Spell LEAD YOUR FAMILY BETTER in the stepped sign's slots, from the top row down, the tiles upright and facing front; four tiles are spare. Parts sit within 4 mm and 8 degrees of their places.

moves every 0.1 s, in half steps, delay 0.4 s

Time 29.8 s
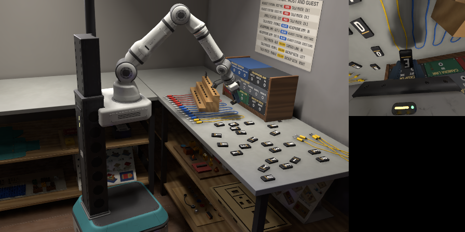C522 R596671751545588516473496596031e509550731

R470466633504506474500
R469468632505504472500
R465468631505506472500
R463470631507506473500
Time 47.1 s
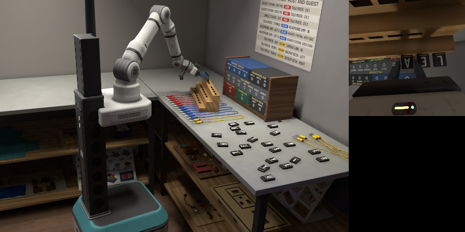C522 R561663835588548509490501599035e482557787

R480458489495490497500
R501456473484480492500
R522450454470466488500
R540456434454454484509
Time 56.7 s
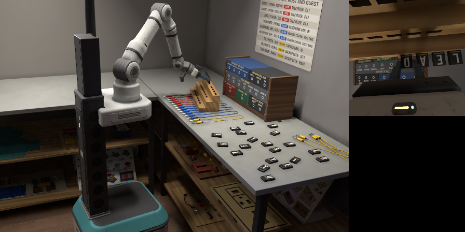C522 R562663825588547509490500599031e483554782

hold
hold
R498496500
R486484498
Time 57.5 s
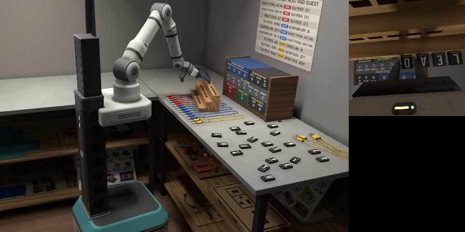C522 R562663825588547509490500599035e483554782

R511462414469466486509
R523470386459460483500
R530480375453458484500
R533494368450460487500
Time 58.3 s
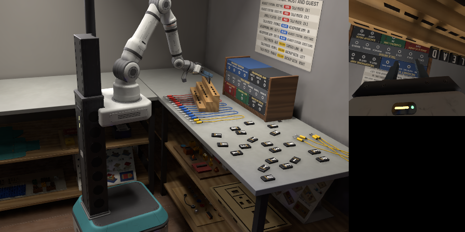C522 R562651799588542524460533586044e482541763

R528518365451464490500
R524522366451462490500
R522522365451460490500
R518522364451460490500
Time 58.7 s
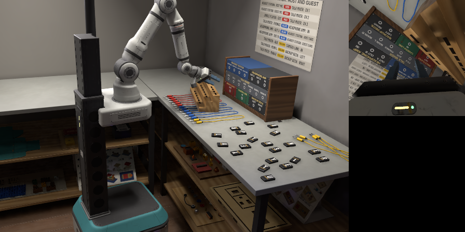C522 R569653773583546532445561556044e490538745

R516526364452460488500
R512528363452460488500
R510530362451460490500
R508530364451458490500
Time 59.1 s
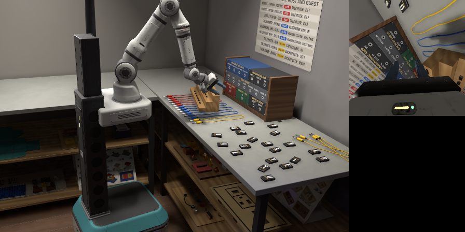C522 R574657746577551537440578517044e496539726

R508530364449458489500
R506532363449458491500
R504532363451458492500
R500532362451458492500
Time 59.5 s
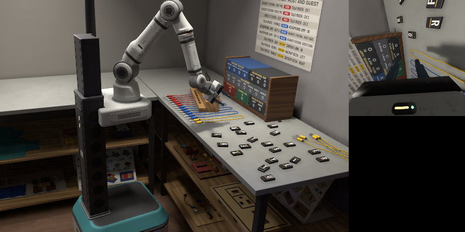C522 R576662719571558540448581474044e499542708

R500532362452458492500
R498532361450458494500
R498532361450456495500
R497532359449456497500
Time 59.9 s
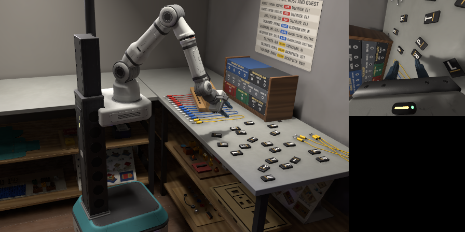C522 R577669691563567539468569435044e500548692

R496532361449454497500
R496532363449454499500
R496530369448454501500
R496526392456460501500
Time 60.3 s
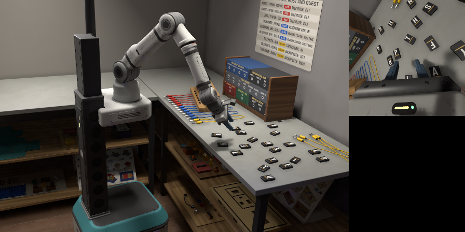C522 R577675663556576533495543410044e500555679

R499524423468468502500
R502526459483482504500
R503526486
R502520500
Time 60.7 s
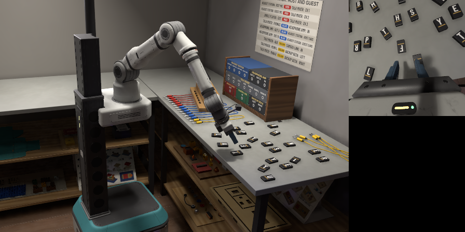C522 R576682636547586521526510404044e501563669

R501510502
hold
hold
hold
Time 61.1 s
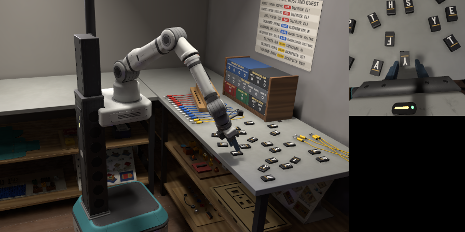C522 R576687629544588517537500407044e502569664

R500516506500502500500
R501534513500504500500
R501540513500504500500
R503528505
R502514500
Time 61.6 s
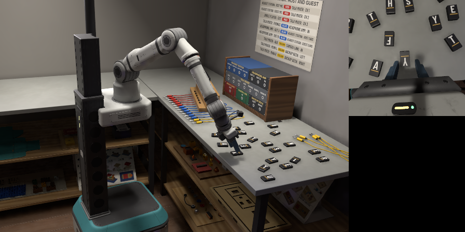C522 R576688629544588517536500407044e503570664

hold
hold
R500502500500500500478
hold
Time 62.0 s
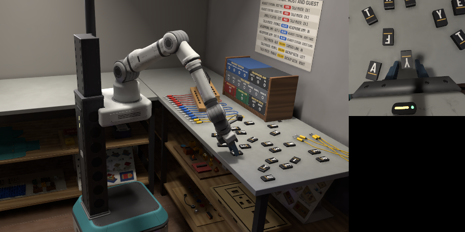C522 R577694631544588516534500406044e505573664

hold
hold
hold
hold
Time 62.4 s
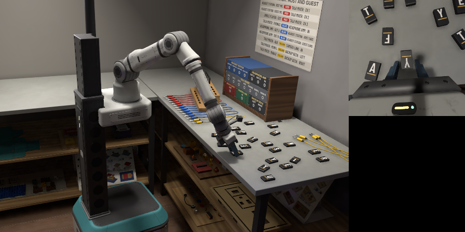C522 R577695631544588517535500406038e505574664

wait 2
R502486499
R502472500500502500500
R502464515505508497500
R501470535513516497500
R506472567528532497500
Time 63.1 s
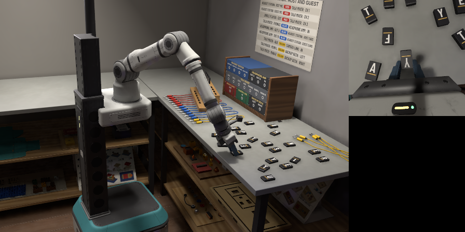C522 R577695631544588517534500406031e505574664

R506472597540544498500
R508468622548550500500
R508466630549552500500
R509466634551552501500
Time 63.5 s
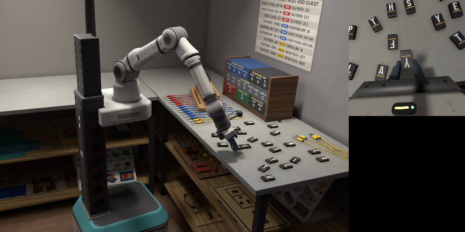C522 R577689635547587518527505404031e504569666

R509466636551552503500
R507466636550550505500
R507466634548548504500
R505466633548548506500
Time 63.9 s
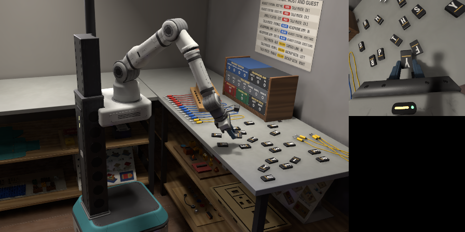C522 R579682659555580526493536407031e503561675

R505466633550548506500
R503464633550548506500
R501464632550548506500
R500464632550548506500
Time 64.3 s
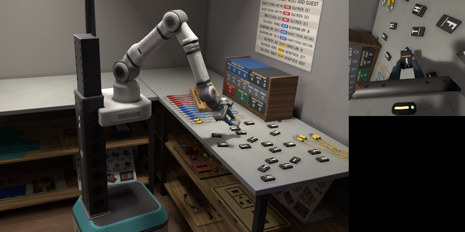C522 R580675686563571531462563432031e503553687

R500462632550546505500
R500462630550546505500
R498462630550544505500
R494462630553544503500
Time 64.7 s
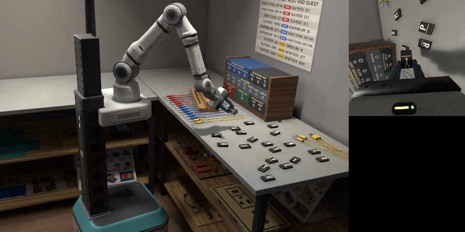C522 R581668712570564532442577473031e503547703

R490464629553544503500
R486464628553544503500
R482468629553542503500
R476472628555542504500
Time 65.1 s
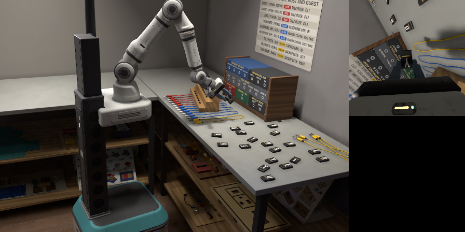C522 R580661738577556529438576519031e500542720

R470478627556544506500
R464482627558544507500
R458488625558544508500
R456494615557542510500
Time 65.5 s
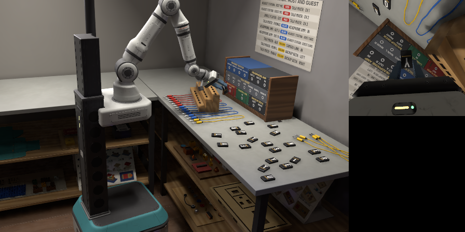C522 R577654764584549524448559562031e495540738

R460496599553540511500
R467500572541532508500
R478504546527522507500
R491512520514512503500
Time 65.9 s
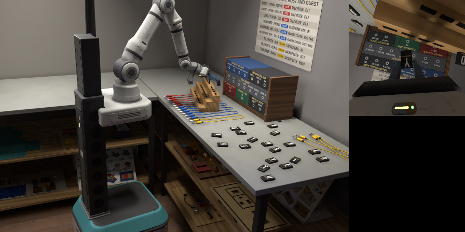C522 R570651789588545515470526592031e487540755

R499518504
R500518498
R500512498498500500500
hold
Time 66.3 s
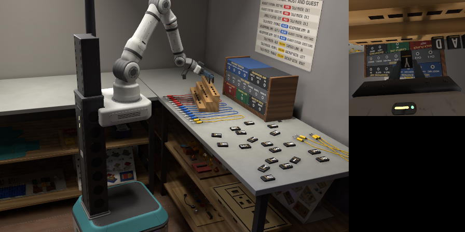C522 R564651803588547509489500599031e482541765

hold
hold
R500506500498500501500
R498514501497498503500
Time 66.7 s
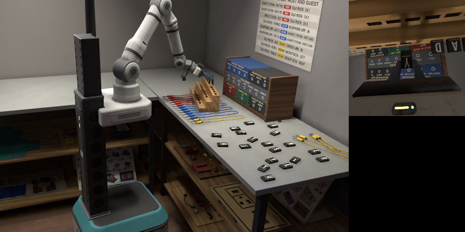C522 R564654803588547509490500600031e483543767

R498520501
R498522500
R500524498
R500526500
R500522500
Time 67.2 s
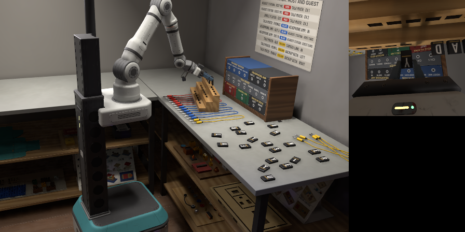C522 R564656803587548508490501599031e484544768

R500528500
hold
hold
hold
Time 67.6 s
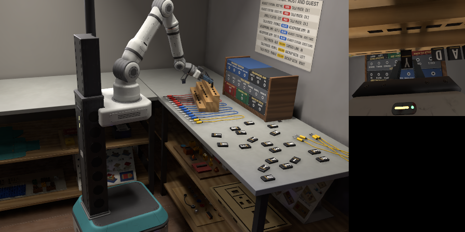C522 R564659803588547509490501599031e486547770

R502514500498500508500
R502498500499500506500
R500482500500500502500
R500470500500500498500
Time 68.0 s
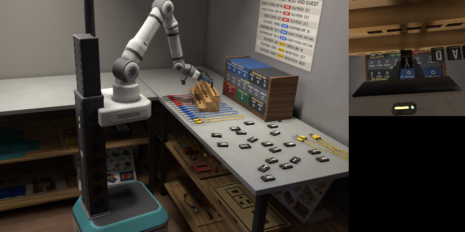C522 R564659803589544509490501599031e487548772

R500472498502500499500
R502482499501502502500
hold
R502496500500500502500
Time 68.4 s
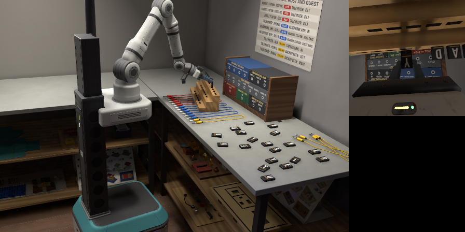C522 R564658803589546509490501599031e485546770

hold
hold
hold
R498506501499500504500
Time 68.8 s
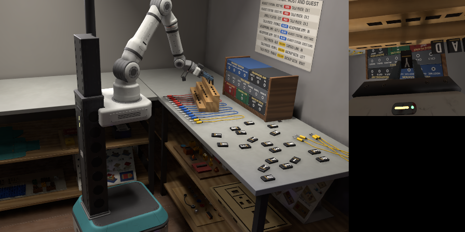C522 R564654803588546508491500600031e483544768

R498514501499498506500
R500520502
R500524500
R500526500
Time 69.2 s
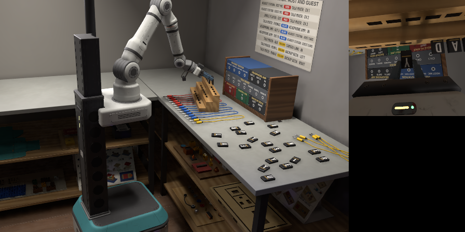C522 R564654803588547509490500600031e483544767

R498526500
R500522500
R500526500
R500528500
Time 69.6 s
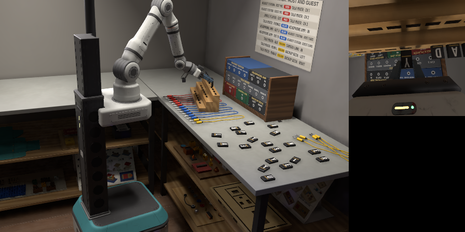C522 R564659803587549509489500599031e485545769

hold
hold
R502512500498500508500
R502498500499500506500
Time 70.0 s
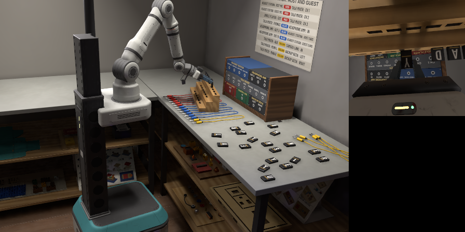C522 R564659803589545509489500599031e486547771

R502482500500500502500
R500470500500500498500
R499472498
R500484498502502500500
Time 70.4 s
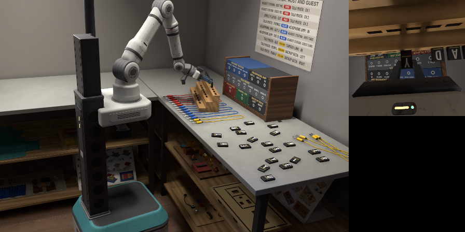C522 R564659803588546509490500599031e486547771

R502494499500502502500
R502496499
R500496498500500502500
hold
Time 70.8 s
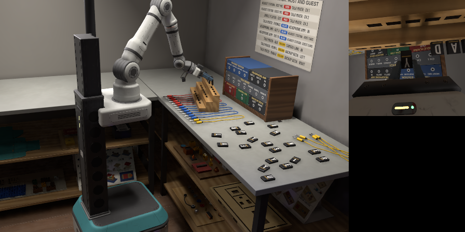C522 R564655803588546509490500599031e484544768

R500500500
hold
hold
R498508501
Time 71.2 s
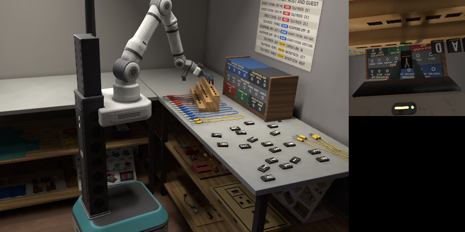C522 R564654802588547508490500600031e483544768

R496514501500498502500
R495522503
R498522500500498502500
R498526500
R500524500
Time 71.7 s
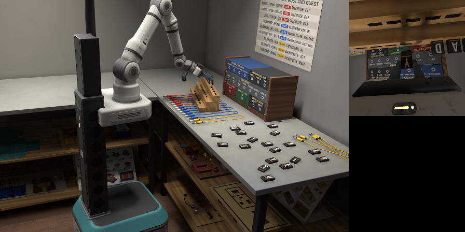C522 R564655803588547508490500600031e483544768

R500522500
R502520500
hold
hold
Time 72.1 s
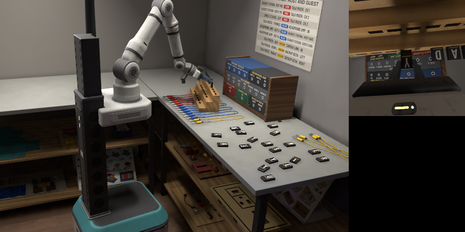C522 R563660803587548509489500599031e485546770

hold
R500502500500500500510
R500502500500500500504
hold
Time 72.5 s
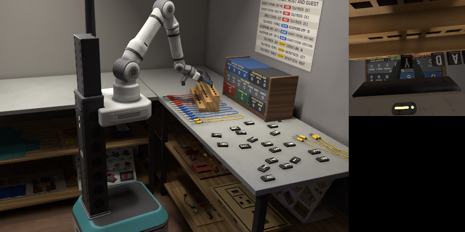C522 R563663803587548509489500599031e487548772

hold
R492490498
R480474497
R475460494501500502500
R483454487505498505500
R509458471509494515500
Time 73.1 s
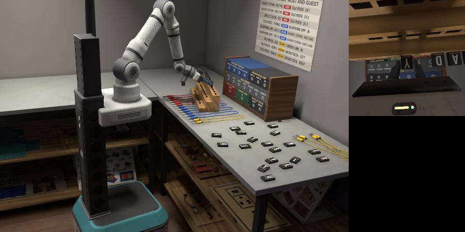C522 R563663803587548509489500599035e487549772

R542462449511492523500
R569478425508492533509
R584506412504490540500
R588532405499490545500
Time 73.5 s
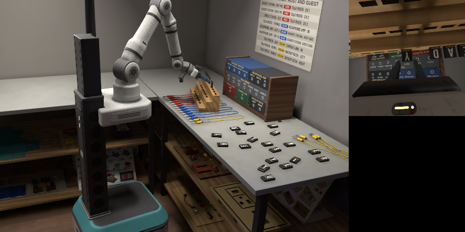C522 R560657802586549510489499599035e482543767

R587548402494490548500
R581554401494488550500
R579556400494488550500
R576558397492486549500
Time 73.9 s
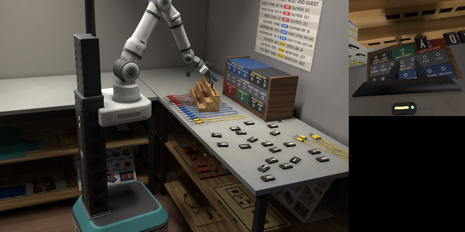C522 R571653789573565518484491598044e484537751

R571558392488486547500
R569554392486488546500
R567552389483488543500
R565552389481490541500
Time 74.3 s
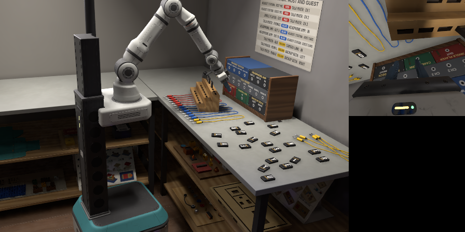C522 R588663769546586520480489597044e500544740

R564552386478490538500
R556546394478492531500
R544538414480494524500
R526530445485496517500
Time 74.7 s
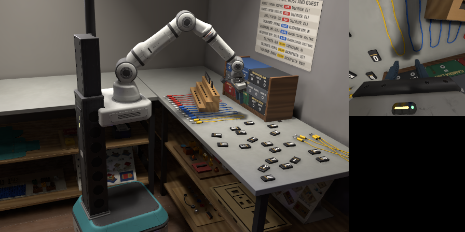C522 R602674747515598513475491596044e519561732

R513528474493498511500
R504524491
R500516498
hold
